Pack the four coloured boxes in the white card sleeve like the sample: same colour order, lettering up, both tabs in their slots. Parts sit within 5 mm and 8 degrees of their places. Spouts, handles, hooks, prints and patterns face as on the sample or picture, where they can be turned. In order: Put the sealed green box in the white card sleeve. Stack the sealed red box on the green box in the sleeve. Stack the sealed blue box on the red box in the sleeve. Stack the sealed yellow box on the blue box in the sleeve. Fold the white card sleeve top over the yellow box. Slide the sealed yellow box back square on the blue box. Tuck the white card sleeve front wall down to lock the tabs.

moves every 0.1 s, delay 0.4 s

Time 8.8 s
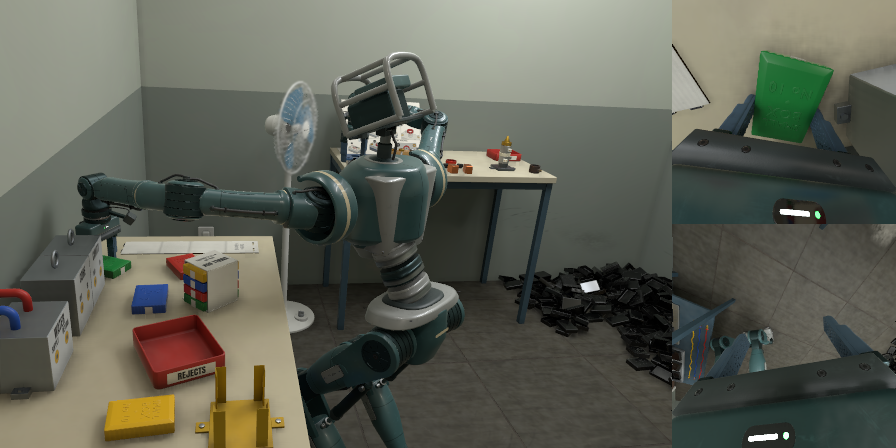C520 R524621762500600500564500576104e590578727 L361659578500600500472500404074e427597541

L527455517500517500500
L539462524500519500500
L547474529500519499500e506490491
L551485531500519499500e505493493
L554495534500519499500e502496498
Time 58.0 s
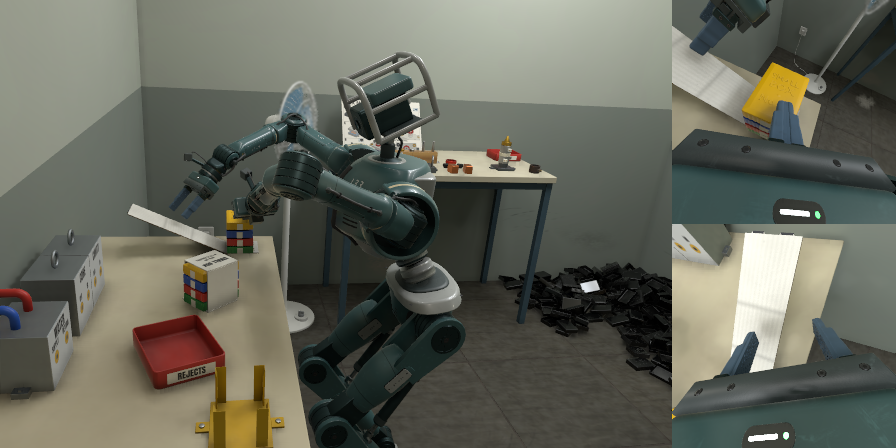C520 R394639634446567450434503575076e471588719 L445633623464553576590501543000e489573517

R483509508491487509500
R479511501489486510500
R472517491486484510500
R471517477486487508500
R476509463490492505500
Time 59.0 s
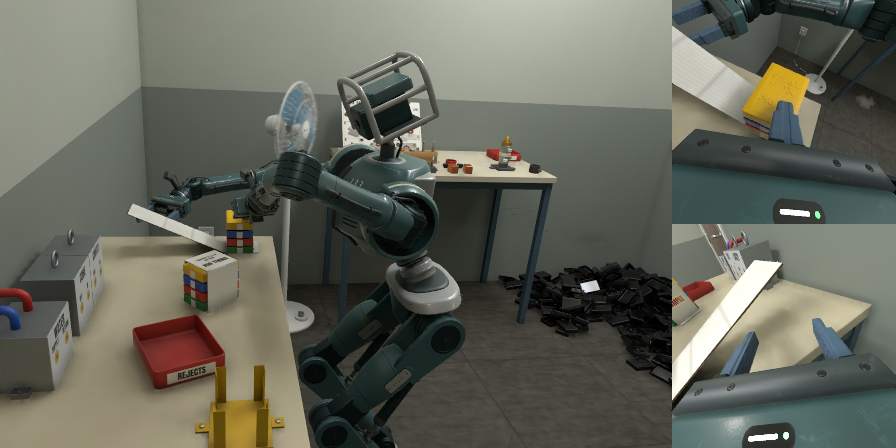C520 R374649631466521408406501535076e462627708 L445633623464553576590501543000e489573517

R515454501499497500500
R520456501499496500500
R527460501499494500500
R534464502499492500500
R538468502499491500500
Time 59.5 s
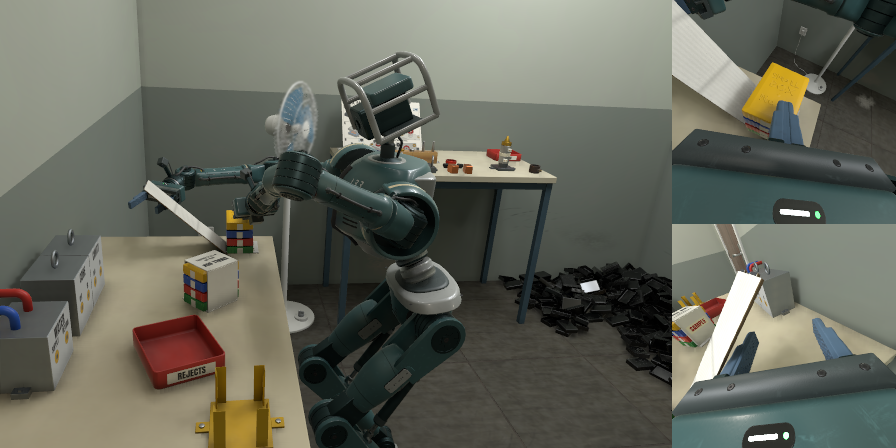C520 R376630620472515405404500528076e459621705 L445633623464553576590501543000e489573517

R542473502500489500500
R545476502500487500500
R546482502501486500500
R547488502502486500500e513492513
R546494501503486500500
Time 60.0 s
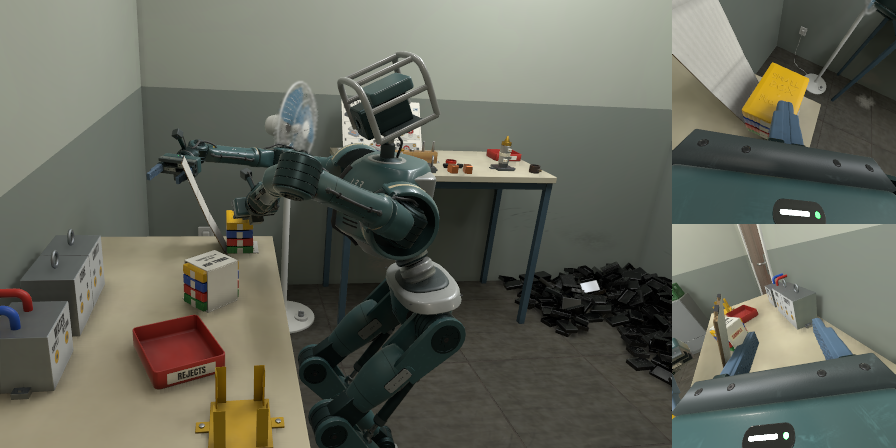C520 R392609621483514402401500517076e464613714 L445633623464553576590501543000e489573517

R545499501503485500500
R541505500504486499500
R539511500505487498500
R534516500506489497500
R530520501507492496500
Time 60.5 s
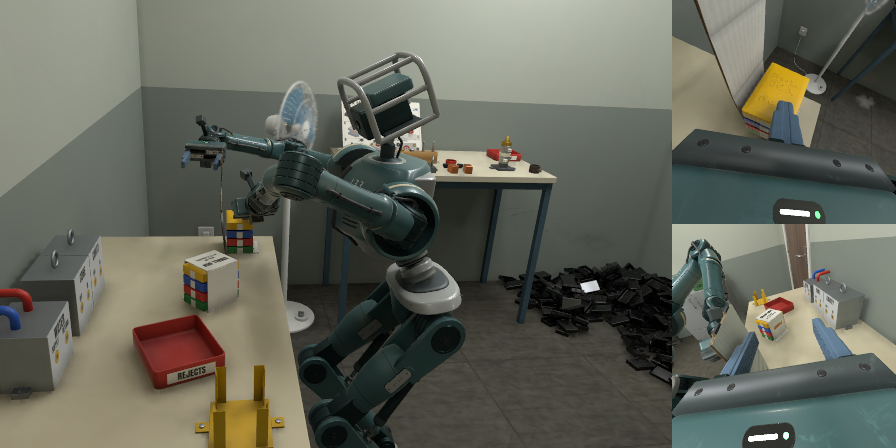C520 R417600623507517402400500493076e471609722 L445633623464553576590501543000e489573517

R524524501508496496500 L500503500
R518526501508499495500 L500497500
R512527501507502495500 L503494494
R506527501506504495500 L507493483
R502526500505506495500e509500506 L517492478498497498500
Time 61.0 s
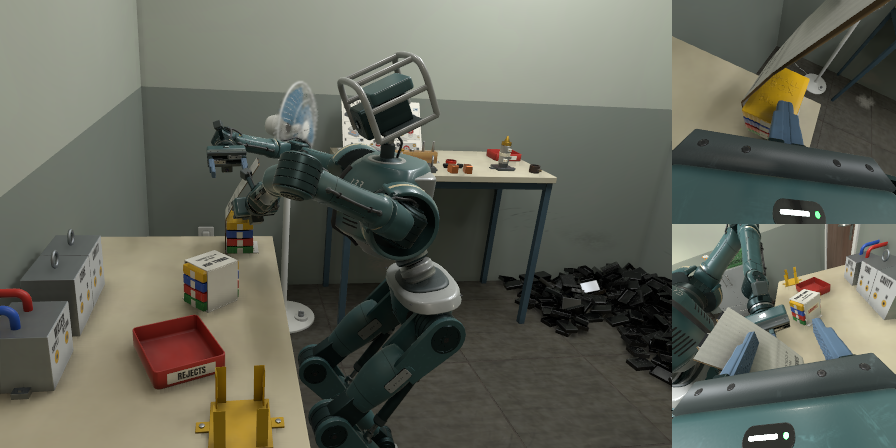C520 R437606624528525407404505472076e475610725 L445633623464553576590501543000e489572517

R499526500505508495500e508499505 L529490481494491496500e521487484
R496524500504508496500e507500504 L537488490491485494500e519481496
R493522500503508496500 L541486498489482493500e519469514
R490519500502508495500 L537487502489483494500e519463526
R489515499502506495500 L532490502490485495500
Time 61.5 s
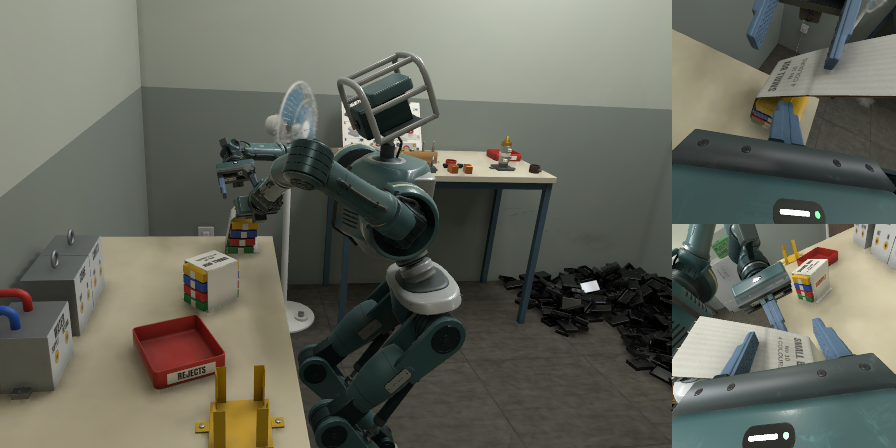C520 R442620625527534410404517478076e480611729 L449630617463556575590500544000e495565514

R489511499502505493491 L521493501493490496500
R491509499502506489500 L510498501
R492508499502507486484
R494506500502507484500
R496504500502505487488
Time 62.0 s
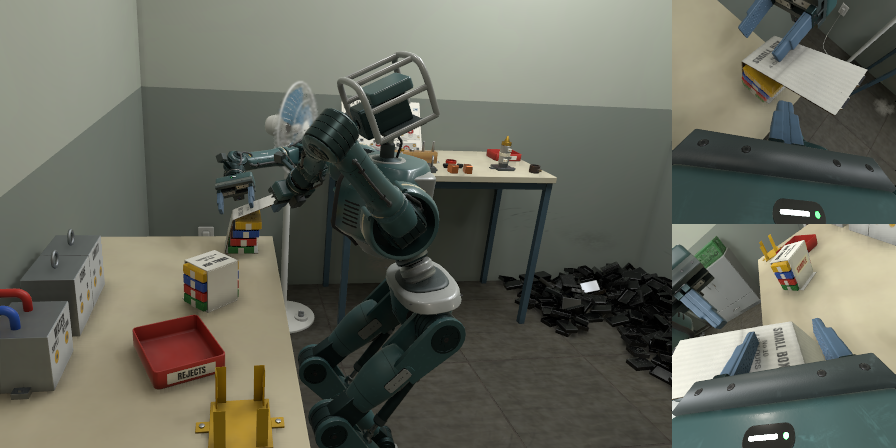C520 R439630625518537409404527492076e481611730 L469623616452571551573500568000e506551521

hold
hold
R500501500500500500500
hold
hold
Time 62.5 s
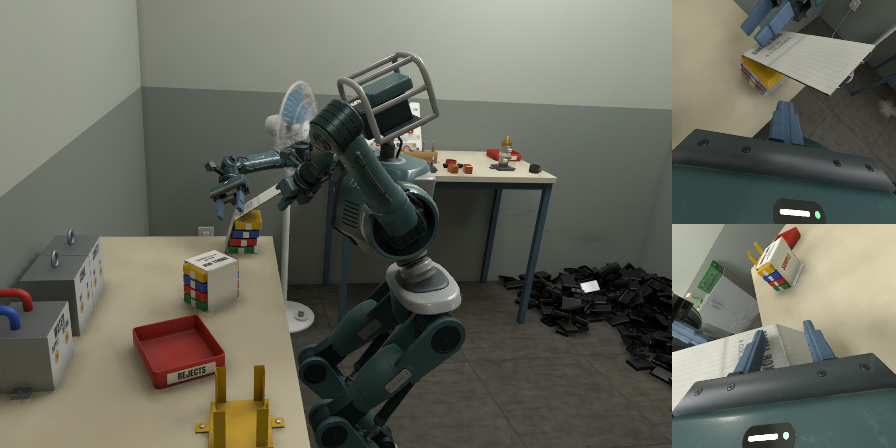C520 R435634624517537409413549504048e479612728 L471622616452573548571500571000e507548523

hold
R505496500 L495502498503503501540
R508493501 L490504495506507503540
R509490501500499504500 L487505492509511504540
R510488501499497508500 L485506492510513504540
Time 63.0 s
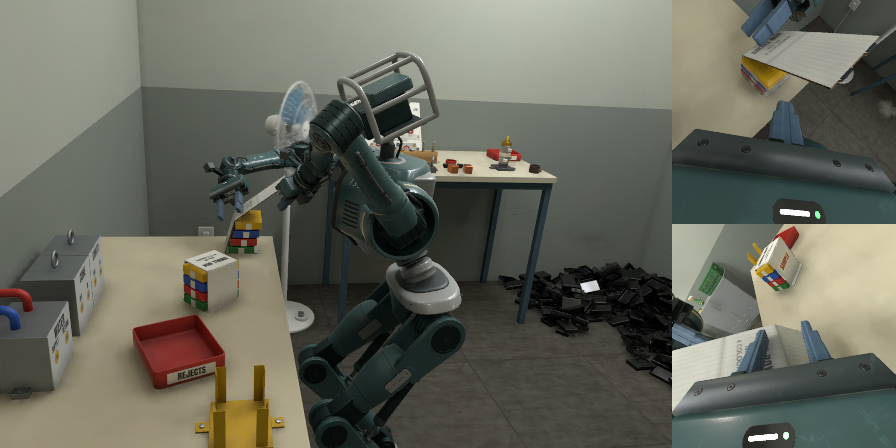C520 R435634624517537409414550504046e479612728 L471622616452573548571500571000e507548523

R507489500499495511500 L484507493511514505540e494532469
R504492500498494514500 L484508494511514505540
R502493499498494515500 L483508495511513505540
R502494499498494514500 L483509497511512505540
R502494499498494513500 L482510499510512505540
